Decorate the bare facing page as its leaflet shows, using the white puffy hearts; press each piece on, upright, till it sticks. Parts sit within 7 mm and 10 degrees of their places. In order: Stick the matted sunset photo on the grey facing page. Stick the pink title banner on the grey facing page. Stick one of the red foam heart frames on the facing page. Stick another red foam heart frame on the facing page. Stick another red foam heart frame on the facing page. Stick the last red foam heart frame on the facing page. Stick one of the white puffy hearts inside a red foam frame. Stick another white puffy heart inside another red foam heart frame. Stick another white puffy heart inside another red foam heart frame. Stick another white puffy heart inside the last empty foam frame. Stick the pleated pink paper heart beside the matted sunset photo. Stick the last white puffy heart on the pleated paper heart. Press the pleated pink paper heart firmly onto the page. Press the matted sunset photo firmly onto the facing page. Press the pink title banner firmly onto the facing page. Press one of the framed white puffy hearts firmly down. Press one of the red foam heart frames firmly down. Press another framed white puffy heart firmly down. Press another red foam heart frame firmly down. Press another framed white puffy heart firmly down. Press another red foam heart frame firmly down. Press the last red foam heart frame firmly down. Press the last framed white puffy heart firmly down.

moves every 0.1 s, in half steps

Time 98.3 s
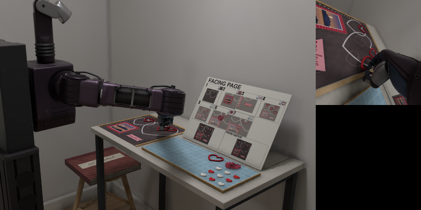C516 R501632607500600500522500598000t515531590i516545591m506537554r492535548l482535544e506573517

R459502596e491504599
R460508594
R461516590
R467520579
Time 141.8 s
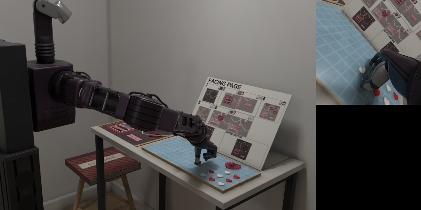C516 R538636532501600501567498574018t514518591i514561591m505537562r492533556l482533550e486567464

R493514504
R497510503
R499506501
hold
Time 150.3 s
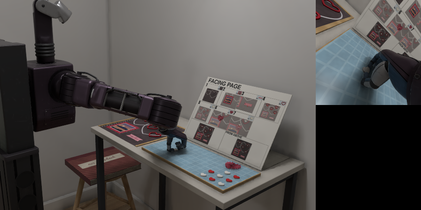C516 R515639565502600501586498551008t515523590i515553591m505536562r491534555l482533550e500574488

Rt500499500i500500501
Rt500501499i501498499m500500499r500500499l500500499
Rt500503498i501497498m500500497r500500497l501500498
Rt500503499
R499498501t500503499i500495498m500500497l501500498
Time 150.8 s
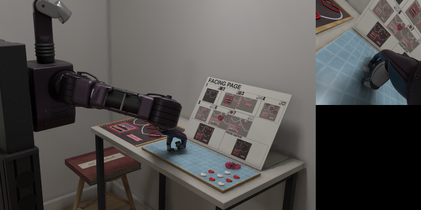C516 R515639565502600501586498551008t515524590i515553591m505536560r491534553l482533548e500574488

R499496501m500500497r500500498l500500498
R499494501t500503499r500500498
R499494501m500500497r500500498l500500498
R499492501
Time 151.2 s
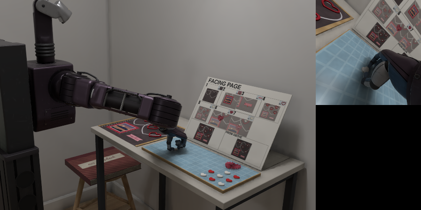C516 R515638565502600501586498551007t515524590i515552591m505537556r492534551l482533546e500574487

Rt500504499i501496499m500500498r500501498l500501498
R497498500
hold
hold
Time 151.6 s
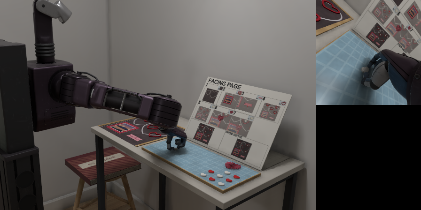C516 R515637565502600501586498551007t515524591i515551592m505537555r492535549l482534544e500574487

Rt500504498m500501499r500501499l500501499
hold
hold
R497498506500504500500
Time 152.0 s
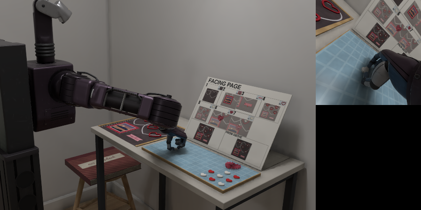C516 R515637565502600501586498550007t514525591i515552592m505537554r492535548l482535543e500574487

R495498511500508500500
R491500519500514500500
R489500523500518500500
R488498527499520499500e514504543
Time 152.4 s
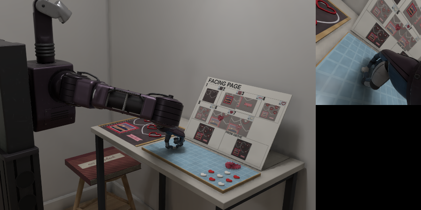C516 R514637568501600501590498543007t514525591i515552592m505538554r492535548l482535543e502575492

R487498529499522499500e514502552
R485500530500522500500e514494555
R485500533500524500500e519464567
R485498533500524500500e518438583
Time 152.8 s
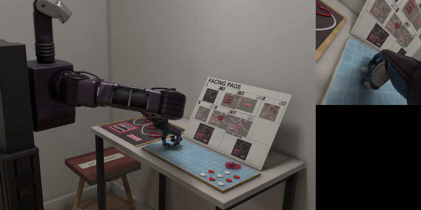C516 R511637575502600501597498525007t514525590i515552592m505538554r492536548l482535543e505573505

R487496531499524499500e512434589
R488498530499524499500t501505498i501495498
R488498530500526500500e495454584
R487498529500524500500e492452578
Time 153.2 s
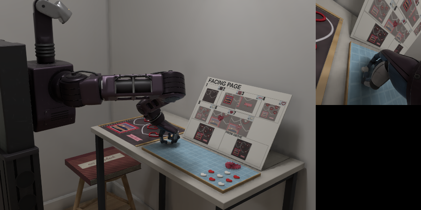C516 R509637581502600500600498508007t515525590i515552592m505538554r492536548l482535543e506562522

R488496527499522499500e490460565
R488498522500518500500e489478553
R489498517500514500500e490486540
R493498510e495492520
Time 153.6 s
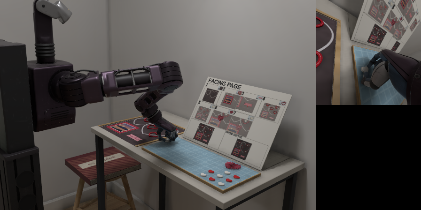C516 R507637585502600500600498496007t515525590i516552592m505538554r492536548l482535543e504556534

Re497496509
hold
hold
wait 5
R494500503
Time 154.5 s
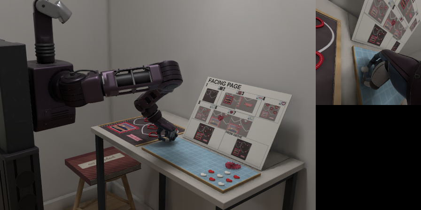C516 R507637586502600500600498496007t515525590i516552592m505538554r492536548l482535543e504555535

R492500509500502500500e493490519
R489498517e491488527
R488498522e488488533
R485500524e487486534
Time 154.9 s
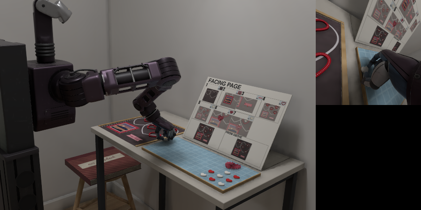C516 R505637589502600500600498495007t515525590i516552592m505538554r492536548l482535543e502553540

R485500524e483482539
R485498527e485488533
R484498529500502500500e487500531
R484500526e489502526
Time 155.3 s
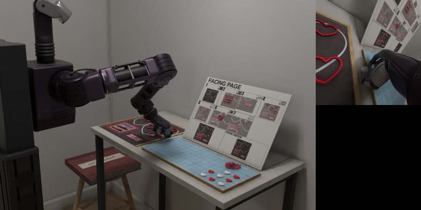C516 R502637595502600500600498494007t515525590i516552592m505538554r492536548l482535543e499551547

R484500526e484494532
R482498527e478488537
R484498529e481490532
R484500526e484502529
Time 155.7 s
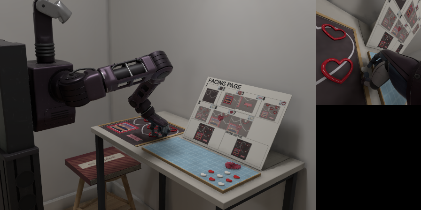C516 R500637600502600500600498494007t515525590i516552592m505538554r492536548l482535543e495550554

R484500526
R484500526
R482502527
R482502527
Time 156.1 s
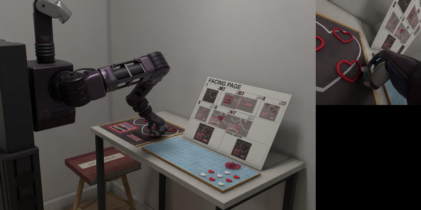C516 R496638606502600500600498494007t515525590i516552592m505538554r492536548l482535543e493551559

R485502527
R485504524
R485506522
R488506519
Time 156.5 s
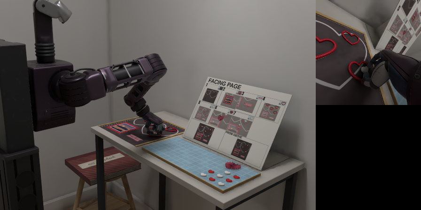C516 R494639611502600500600498494007t515525590i516552592m505538554r492536548l482535543e490553563

R492506514
R494508506
R496508502
hold
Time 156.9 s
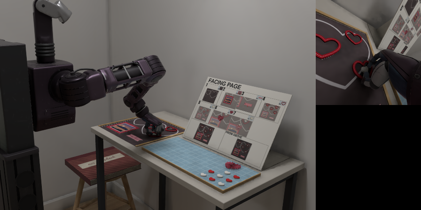C516 R493641612502600500600498494007t515525590i516552592m505538554r492536548l482535543e489555565

R499502499
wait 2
R499500501
hold
R497500500
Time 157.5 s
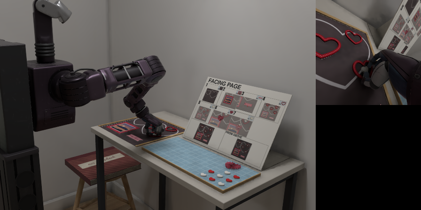C516 R493641612502600500600498494007t515525590i516552592m505538554r492536548l482535543e489555565

Rt500504499i500495498
Rt500501499i500498499
Rt500499500i500501500
Rt500497500i500503500
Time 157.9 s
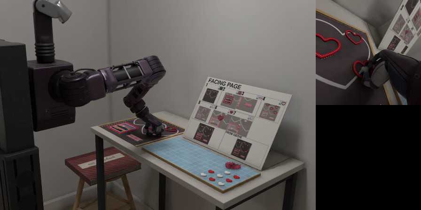C516 R493641612502600500600498494007t515525590i515552592m505538554r492536548l482535543e489555565

Rt500495501i500505500
hold
Rt500496501
hold
Rt499497500i500501500
R500498500t499497500
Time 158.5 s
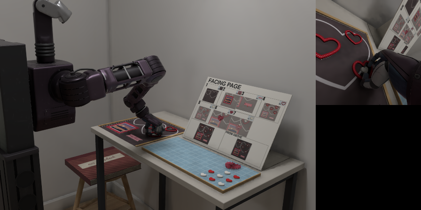C516 R493641612502600500600498494013t515521590i515556592m505538554r492536548l482535543e490555565

R500496500i500501500
R500492500t500497501
R497488500t500499501
R497486500t500500501i499501500m500499505r500499504l500499504e496484502
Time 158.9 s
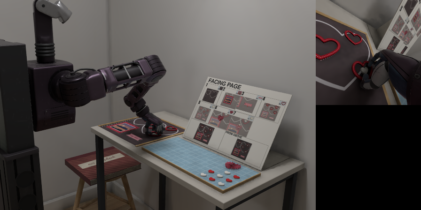C516 R494639612502600500600498494015t514519590i515556592m505538554r492536548l482535543e490555564

R494486500t499501500i499499499m500499508r500498507l501498506e496486502
R494490500t500504499i500497498m500499505r500499504l501499504
Rm500500499r500500499l501500500
Rt501501500i500502501m500500502r500500502l500500502
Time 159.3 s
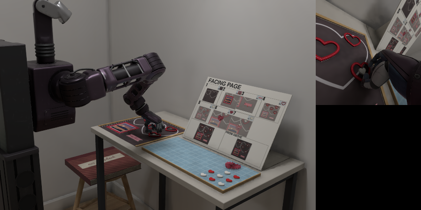C516 R493638612502600500600498494011t514521590i515555590m505536560r492534554l482533548e489553564

Rt500499501r500500502l500500501
Rr500499502
R499500501t500504500i500495500r500500501l500500501
R496502504t500505500i500495500
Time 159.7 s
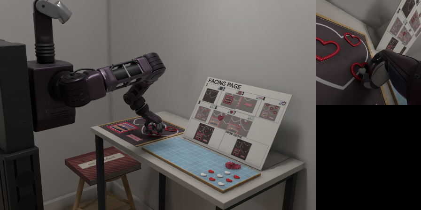C516 R493638612502600500600498494012t514522591i515556592m505536562r492534555l482533549e489553565

R496502507i500495500
R496502504t500503500i500495500
R499502501i501495500
R497504500t500499500i501495500
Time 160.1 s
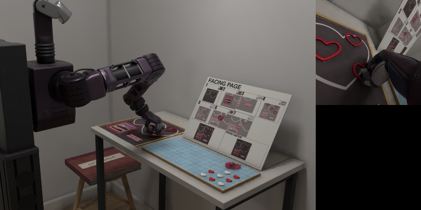C516 R493639613502600500600498494003t514527591i515550592m505536562r492534555l482533550e489554565

R497504500t500496500i501495500
R497506500i500495500
R499508499t500500499i500499500
R499508499t500505499i500498498m500500499
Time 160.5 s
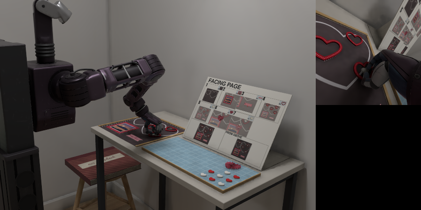C516 R493640613502600500600498494004t514524590i516545592m505536562r492534555l482533550e489555566

R497508500t500505500i500498499m500501500
R497508500t500504500
R497508500m500500501
Rt501502499
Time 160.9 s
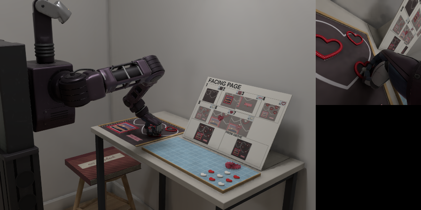C516 R493641613502600500600498494000t514528590i516543590m505537562r492534555l482533550e489555566

Rt501505498i501498499m500500498r500500498l500500498
Ri501497499m500500497
Rt501506499r500500497
Rt501506499i500497500m500500497l501500498
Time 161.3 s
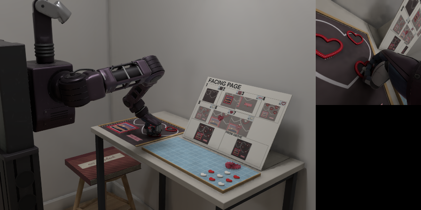C516 R493641613502600500600498494000t514530588i517540589m505537560r492534554l482533548e489556566

hold
Rt501503500i500499501m500500497r500500498l501500498
R500504500t501504500i500498500
R501494499t501501500i500503501m500500499r500500499
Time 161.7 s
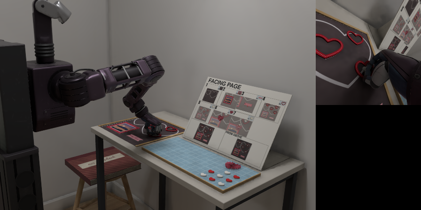C516 R493641613502600500600498494000t514531589i517540589m505537557r492534551l483533546e489556566

R503480494t500494502i498512502m500500503r500500502l500500501
R508466480500490500500t500489501i498519502m500500505r500500504l500500503
R512458464500478500500t499488501i497517501m500500505
R521462446500470500500l500500503e532448434
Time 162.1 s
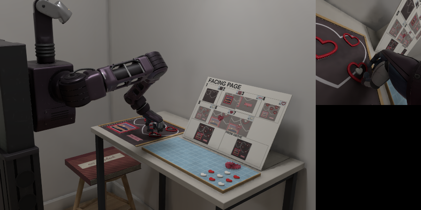C516 R495635610502600500600498501011t514522590i515556592m505536561r492534554l482533548e492550560

R529472431500466500500r500500501e535456423
R533482424500464500500e537466408
R532492423500464500500e541488396
R530496421500464500500e543512376
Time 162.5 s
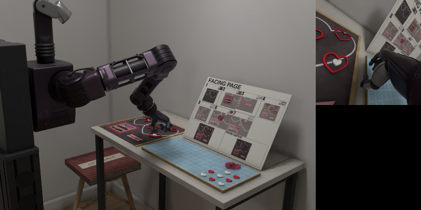C516 R501631595502600501596498527017t514519590i514560591m505537562r492534555l482533550e500543542

R533496421499466499500e539526363
R533496421499466499500e526534354
R533498418500464500500e510540344
R533498418500464500500e493546345
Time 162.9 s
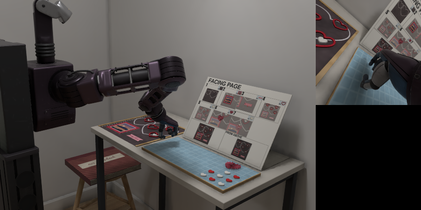C516 R508631580502600501588498547017t514519590i514560591m505537562r492534555l482533550e505550511

R533498418500464500500e476554342
R533498418500464500500e461552353
R536498418500464500500e448554366
R537498417500464500500e440548383
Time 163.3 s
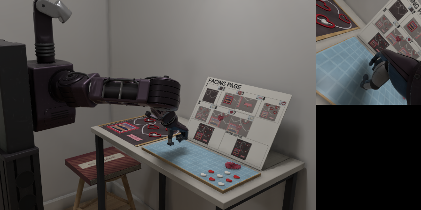C516 R515630563501600502573498569017t514519590i514560591m505537562r492534555l482533550e498560481

R537500417500464500500e438542403
R537498417499464499500e443532424
R536498418499464499500e452524440
R536500418499462499500e461516454
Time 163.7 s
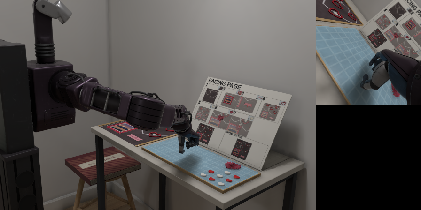C516 R523630545501600502553498585017t514519590i514560591m505537562r492534555l482533550e486567464

R536500418499462499500
R535502420500464500500
R535504420500466500500
R532508426500470500500
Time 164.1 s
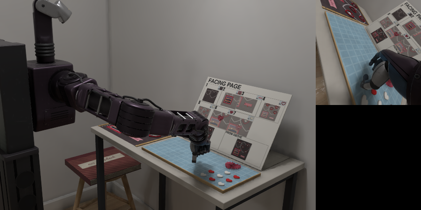C516 R532631526500600502527498596017t514519590i514560591m505537562r492534555l482533550e480569459

R529514434499476499500
R523514447499480499500
R519512460499484499500
R509506479
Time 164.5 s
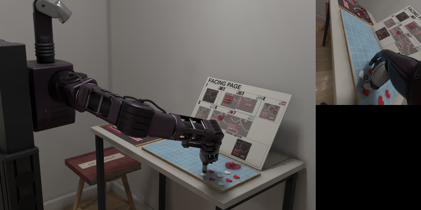C516 R536633515500600503514497599017t514519590i514560591m505537562r492534555l482533550e481569460

hold
R499500499
hold
R499500501
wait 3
R499500504
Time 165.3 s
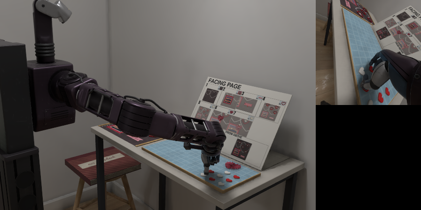C516 R537634513501600502512498599017t514519590i514560591m505537562r492534555l482533550e481569460

hold
R499500501
hold
hold
R492508500
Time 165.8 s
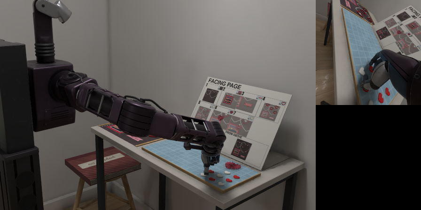C516 R537634513501600502512498599017t514519590i514560591m505537562r492534555l482533550e482569460

R486518500499502501500
R486520500
R493516502500502500500
R496510502
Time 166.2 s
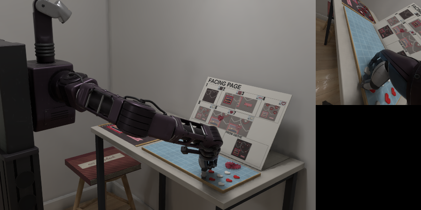C516 R536638513500600502513498599017t514519590i514560591m505537562r492534555l482533550e481569460

R499506501
hold
hold
Rt501505500i501495500
hold
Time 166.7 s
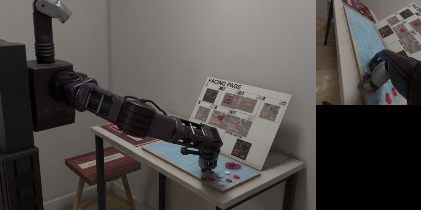C516 R536639513500600502513498599017t514519590i514560591m505537562r492534555l482533550e481569460

hold
Ri500495500
hold
Rt500501500i500496500
Rt500502500i500501500
Rt500503500
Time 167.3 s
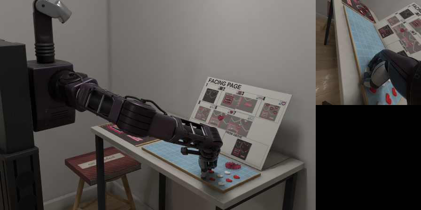C516 R536638513500600502513498599008t515524590i515553592m505537562r492534555l482533550e481569460

Rt500500499i500498499
Rt500502499i501494499m500500498r500501498l500500498
Ri501494498m500500497r500500497
Rt500503499
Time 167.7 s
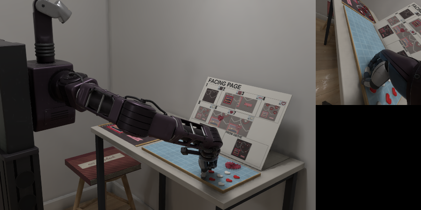C516 R536638513500600502513498599008t515524590i515553592m505537560r492534554l482533549e481569460

R497498500m500500497r500500498l500500498
R497496500m500500497r500500498
R497494500r500500498l501500498
R499492501
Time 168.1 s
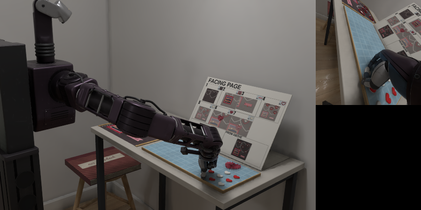C516 R535638513500600502513498599008t515524590i515553591m505537557r492534551l482533547e481569459

R500492503i500496499m500500498r500501498l500501498
hold
hold
hold
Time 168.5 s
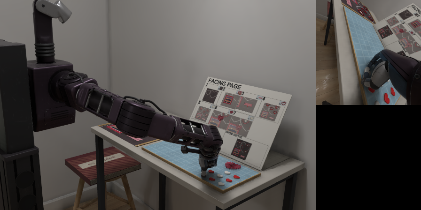C516 R536637513500600502513498599008t514524590i515553592m506537555r492535549l482534545e481569459

Ri501496498m500501499r499501499l500501499
R497498503
R494498506
R492498512
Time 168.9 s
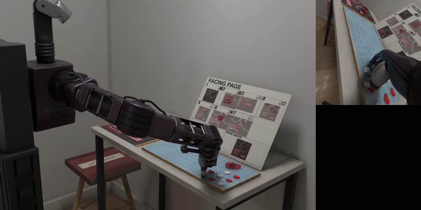C516 R535637513500600502513498599008t514524591i515553592m505538554r491535548l482535544e481569459

R492498517
R489496523
R488496527
R487498529
